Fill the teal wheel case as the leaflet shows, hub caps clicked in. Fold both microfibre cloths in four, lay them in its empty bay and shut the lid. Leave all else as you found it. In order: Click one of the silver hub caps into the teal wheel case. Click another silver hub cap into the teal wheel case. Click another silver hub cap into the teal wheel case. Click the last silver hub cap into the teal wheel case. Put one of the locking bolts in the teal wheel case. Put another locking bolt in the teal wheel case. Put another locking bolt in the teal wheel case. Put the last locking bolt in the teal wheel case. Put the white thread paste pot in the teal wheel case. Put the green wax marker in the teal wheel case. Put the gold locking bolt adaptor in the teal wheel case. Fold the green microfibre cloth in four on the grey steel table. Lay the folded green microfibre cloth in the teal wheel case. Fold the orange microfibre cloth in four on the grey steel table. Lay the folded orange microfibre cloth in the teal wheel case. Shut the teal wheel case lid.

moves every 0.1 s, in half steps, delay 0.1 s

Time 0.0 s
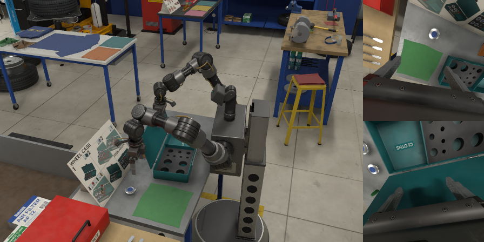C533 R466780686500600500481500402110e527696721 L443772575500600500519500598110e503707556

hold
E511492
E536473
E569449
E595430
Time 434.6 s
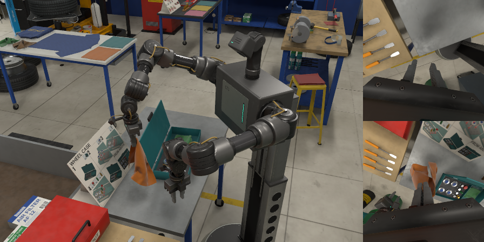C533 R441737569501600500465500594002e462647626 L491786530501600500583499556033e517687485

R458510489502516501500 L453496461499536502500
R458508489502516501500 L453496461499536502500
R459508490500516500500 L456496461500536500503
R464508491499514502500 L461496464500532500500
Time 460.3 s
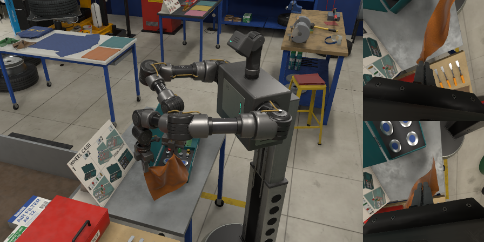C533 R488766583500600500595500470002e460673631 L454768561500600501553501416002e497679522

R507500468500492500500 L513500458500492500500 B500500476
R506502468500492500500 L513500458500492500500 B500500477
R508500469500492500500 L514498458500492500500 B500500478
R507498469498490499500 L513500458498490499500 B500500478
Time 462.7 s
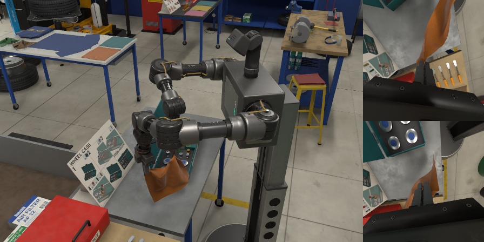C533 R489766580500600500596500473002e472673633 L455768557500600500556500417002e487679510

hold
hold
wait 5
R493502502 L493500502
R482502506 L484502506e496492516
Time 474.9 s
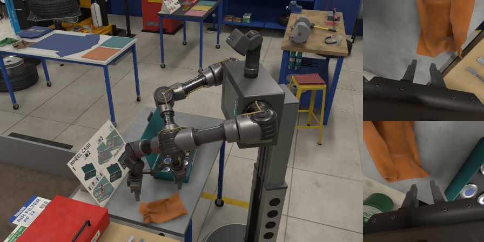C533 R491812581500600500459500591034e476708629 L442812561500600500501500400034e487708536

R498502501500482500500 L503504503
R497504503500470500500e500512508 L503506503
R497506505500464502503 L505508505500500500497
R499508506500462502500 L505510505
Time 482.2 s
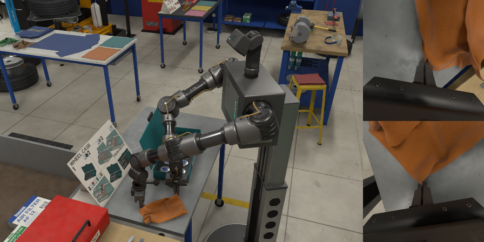C533 R489829583500600500400500506002e480724632 L444829562499600500502500400002e494724546

hold
hold
hold
hold
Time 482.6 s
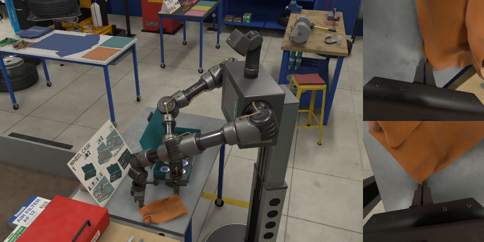C533 R489829583500600500400500506002e480724632 L444829562500600500502500400002e494724547

R500500500
R500498500 L500500500
hold
R500498500 L500498498
R500498500
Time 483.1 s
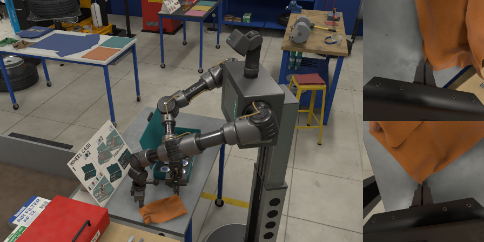C533 R489829583500600499400500506002e480724632 L444829562500600500502500400002e494724546

R500496498 L500496500
R500492498 L500492502
R501484496 L500484500
R501476496 L500474500
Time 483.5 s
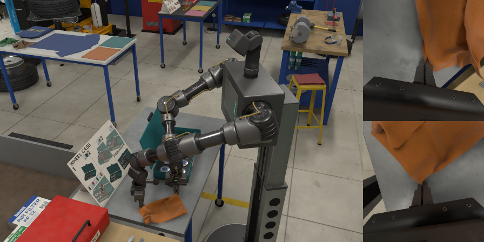C533 R489828583500600499400500506002e480723632 L444828562500600500502500400002e493723545

R501468494 L500466500
R500462492 L500462498
R500462492 L502464500
R501476496 L500476500
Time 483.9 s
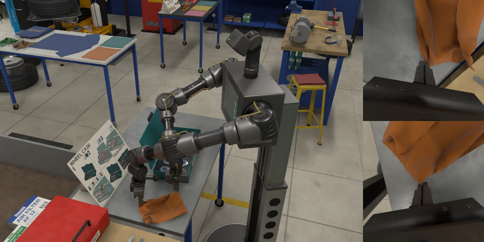C533 R489821581500600499400500506002e478719632 L444821562499600500502500400002e490717539

L500490500
hold
hold
hold
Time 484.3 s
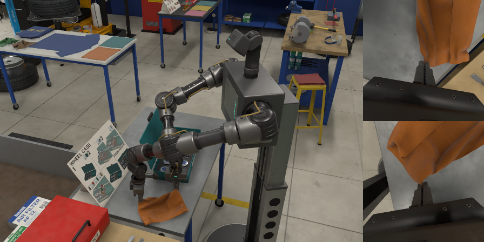C533 R489819581500600499400500506002e477717631 L444819562500600500502500400002e489715537

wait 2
R501488496500508500500 L503488495500496500500
R504474493500516500500 L505474487500490500500
R505458489500522500500 L508456477500484500500
R508448485500528500500 L509448471500482498500
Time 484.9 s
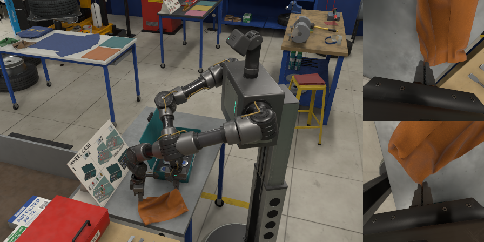C533 R489816580500600499401500511002e477716631 L444816561500600500505500400002e488713534

R508444483500532500500 L509444471500480498500
R508444485500532498500 L511444472500480498500
R505444489502532499500e493458486 L511442474500478500500
R502442492502534500500e492446484 L508442477500478500500
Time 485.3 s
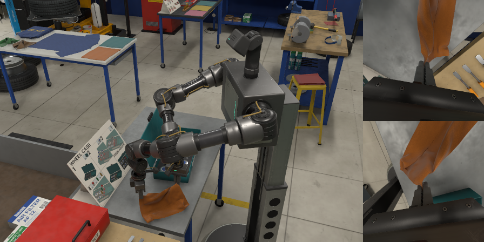C533 R491807577500600499404500529002e476711630 L446807556500600500518500402002e487705522

R500442498502534500500e491450496 L502442484500478500500
R497442505500536500500e488450505 L499444494500478498500
R490446516500536500500e486446515 L492444506500480498500
R484448525500534500500e485438521 L488448514500480498500e496462507
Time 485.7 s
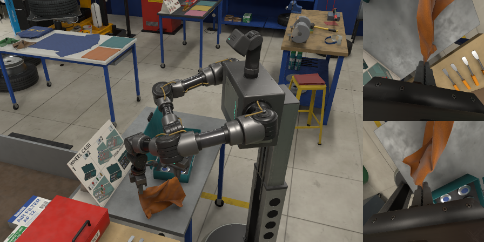C533 R491793576500600500416500554002e474700629 L447793552500600500535500406002e487698514

R480448532500534498500e485434527 L485448519500478500500e492456517
R481448535500534498500 L485452521498478500500e493460527
R479450534500534500500e487452538 L484452523498480500500e492460533
R479454534500532500500e491446535 L482452524500482500500e494462532
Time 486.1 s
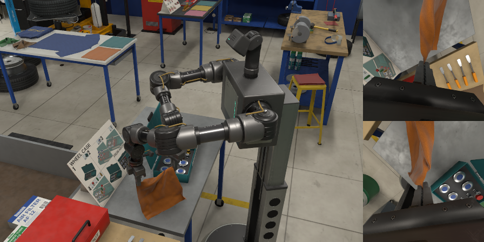C533 R487782582500600500432500573002e470688635 L444782555500600500548500412002e486690517

R479454536500520500500e493446535 L481454528500488500500e495466536
R477452536e494452540 L478452532e493468544
R477456534 L477456534e496468549
R479464534500500498500 L477462534e498468549
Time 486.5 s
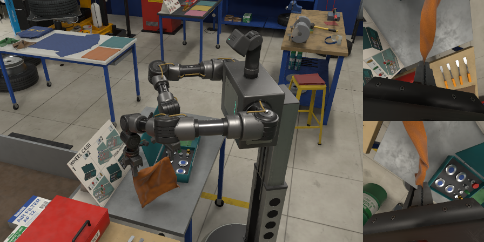C533 R482772589500600500444500583002e469677643 L440773561500600500556500417002e485682525

R481472526 L483472527e500476541
R487478518 L487478518
R494488507 L494488507
hold
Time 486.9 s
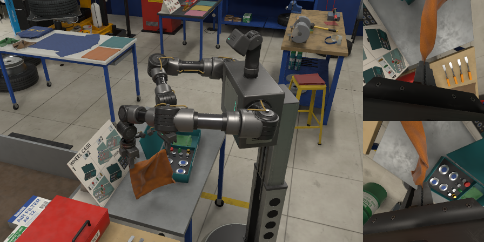C533 R479766595500600499444501583002e468672650 L436766567500600500556500417002e484677533

L500500498
hold
hold
hold
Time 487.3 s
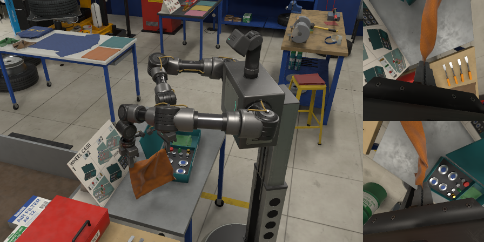C533 R479766595500600500444500583002e468672650 L436766567500600500556500417002e484677534

hold
R500500500
hold
hold
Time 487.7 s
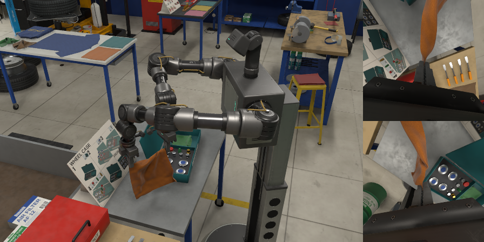C533 R479766595500600500444500583002e468672650 L436766567500600500556500417002e484677534

hold
hold
hold
hold
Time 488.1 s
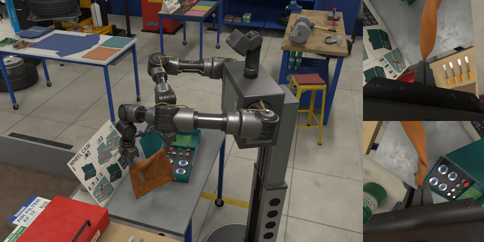C533 R478766595500600500444500583002e468672650 L436766567500600500556500417002e484677534

hold
hold
R503500503 L500500500
R505502503 L500502500
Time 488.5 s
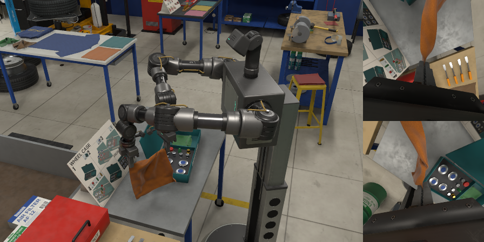C533 R479766595500600500444500583002e468672650 L436766567500600500556500417002e484677534

R509504504 L500504498
R511506505 L500504498
R511506505 L499506498
R509504504501502502500 L499506498
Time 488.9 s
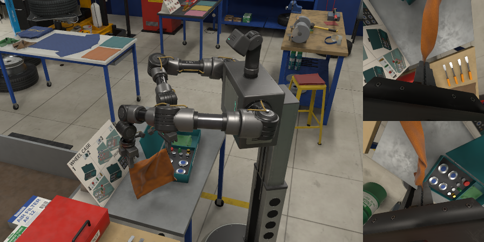C533 R480766596500600500444500583002e468673650 L436766567500600500556500417002e484678534

R507504504
R507502504500500500500
hold
hold
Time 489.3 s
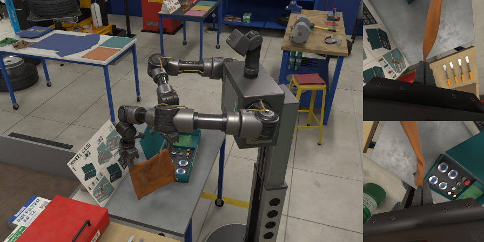C533 R482767597500600500444500583002e468673650 L436767566500600500556500417002e484678534

hold
L500502500
hold
hold
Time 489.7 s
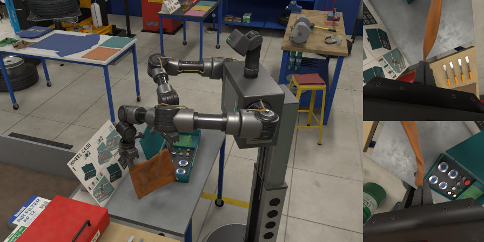C533 R482767597500600500444500583002e468673650 L436767566500600500556500417002e484678534

hold
hold
R506500491 L507498489
R513500479 L513498479
R521500464 L521498466
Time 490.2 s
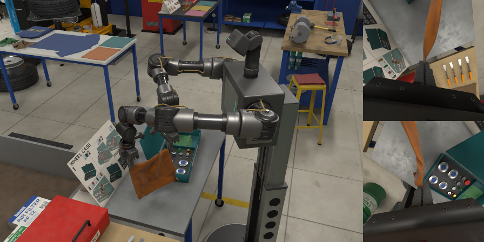C533 R482767597500600500444500583002e468673650 L436767566500600500556500417002e484678533

R527500457 L527500457
R530500454 L530500452
R530498454e516486444 L528500451
R529498456e518476445 L527498455
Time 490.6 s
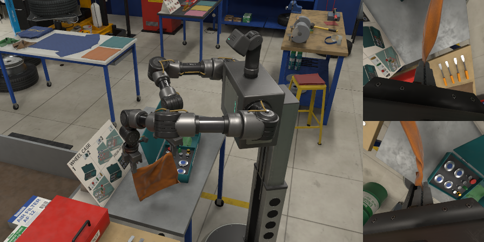C533 R487768589500600500444500583002e469674641 L441768558500600500556500417002e485677521

R527500455e520480445 L529498456
R529500456 L529500456
R527500455 L527500455
R527498457 L525500457
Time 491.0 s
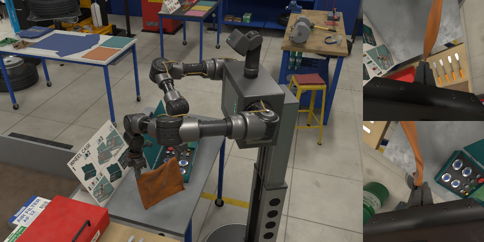C533 R493768579500600500444500583002e473671630 L447767548500600500556500417002e488676509

R524500461 L524500461
R520500470 L520500470
R513500481 L513498481
R506500491 L506500491
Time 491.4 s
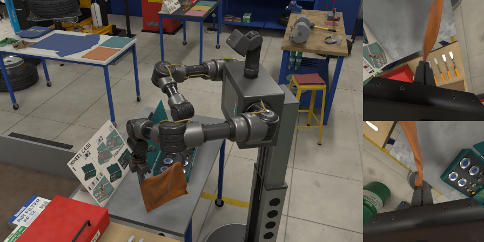C533 R498767571500600500444500583002e477672622 L452767540500600500556500417002e491675500

hold
hold
hold
hold
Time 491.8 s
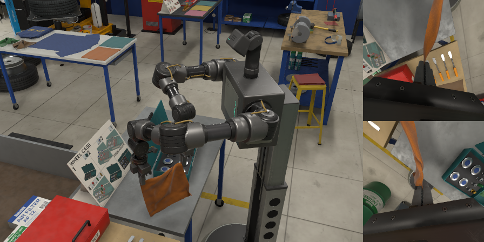C533 R499767570500600500444500583002e477672620 L452767539500600500556500417002e491675498

hold
R502514500 L500514500501498502500
R499528504 L497528503
R493530513 L491530512
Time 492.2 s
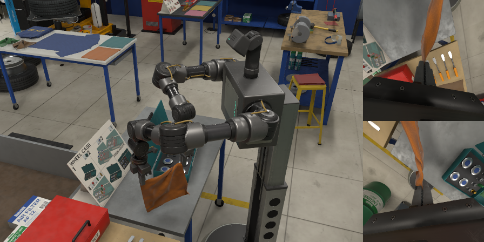C533 R499768570500600500444500583002e477673620 L452768539500600500556500417002e491676498

R487522521 L483522520
R483518527 L483518527
R483516529 L483516527
R485516527 L483514527
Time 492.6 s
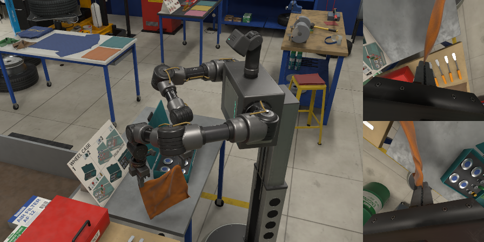C533 R497773573500600500444500583002e475676623 L450773541500600501556501417002e489680502

R484518525 L484518525
R484524525 L484524525
R481530526 L481530526
R483532529 L481532526
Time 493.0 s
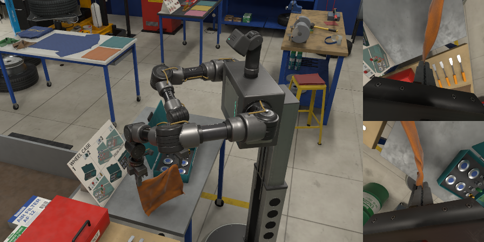C533 R493778579500600500444500583002e473679628 L446778548499600501556501417002e487683509

R481532528 L481534528
R483534529 L481532528
R483534529 L483532529
R481532526 L483534527
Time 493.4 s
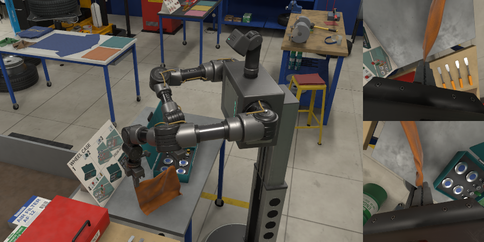C533 R489785585500600500444500583002e471684633 L442785553500600501556501417002e485689518

R481532526 L481534526
R481534528 L481532528
R483534529 L481532528
R483534529e497518522 L481532528
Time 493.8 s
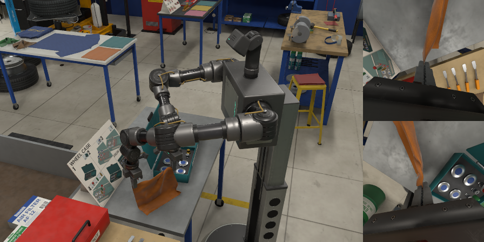C533 R485792590500600500444500583002e469689639 L438792559500600501556501417002e485695528

R481532526e496516524 L481534528
R481532526e496520524 L481534528
R483534527e496522524 L483538527
R481532528 L482532524e524552586
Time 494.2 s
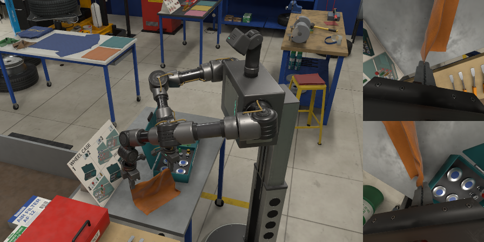C533 R481799596500600500444500583002e469693644 L435799565500600501556501417002e486703542

R484532525 L484532523e529554583
R499530504 L497530505e513530530
R515528479 L513528482
R523526464 L521528464
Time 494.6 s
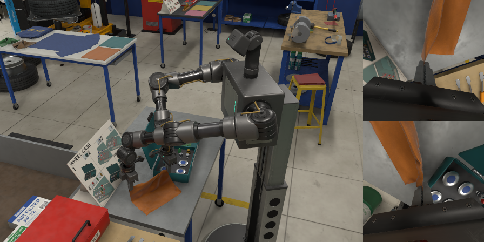C533 R478806600500600500444500583002e468698647 L432805569500600500556500417002e491712555

R524528461 L524528461
R524528463 L521526464
R524528469 L522524470
R522526470 L523524473
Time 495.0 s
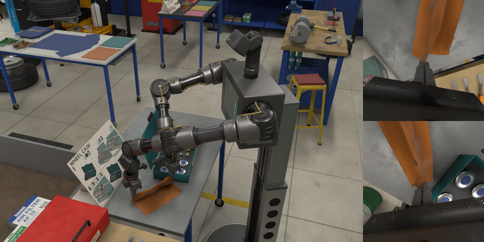C533 R483812593500600500444500583002e471704639 L436811561499600501556501417002e488711543

R522524470 L524524471
R515514479e510522486 L515518479
hold
R500500500 L500500500
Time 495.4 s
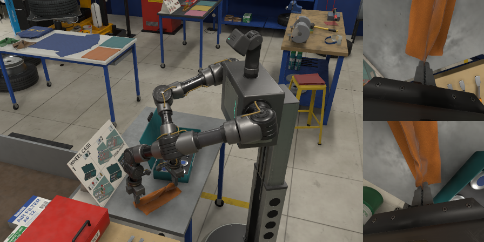C533 R487816587500600500444500583002e474709633 L440816556499600500556501417002e488713533

hold
hold
hold
hold
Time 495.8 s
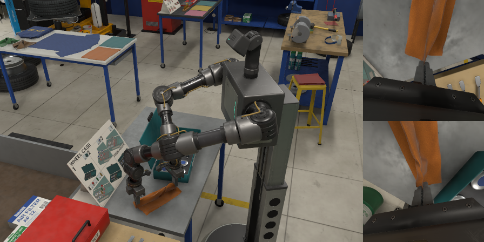C533 R487816587500600500444500583002e474709634 L440816556499600500556501417002e488713533

hold
hold
hold
R499488504 L501488504
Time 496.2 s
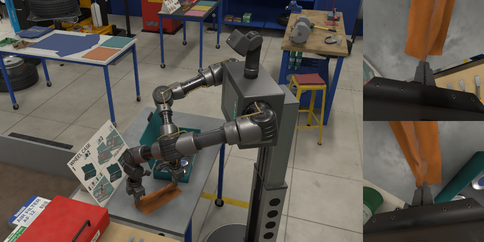C533 R487816587500600500444500583002e474709634 L440816556499600501556501417002e488713533

R500476508 L500474508
R499462512 L501460513
R498456516 L502452515
R498450518 L500448518499500498500
